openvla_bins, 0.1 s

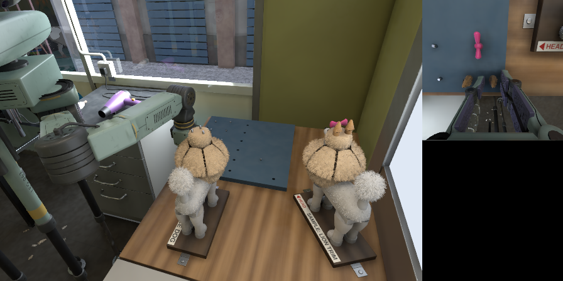R -76 72 933, 6 82 57, -31 56 -77, 32. Base. Camera 631, -7 -82 -57

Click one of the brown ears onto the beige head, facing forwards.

128 128 128 128 128 128 23 128 128 128
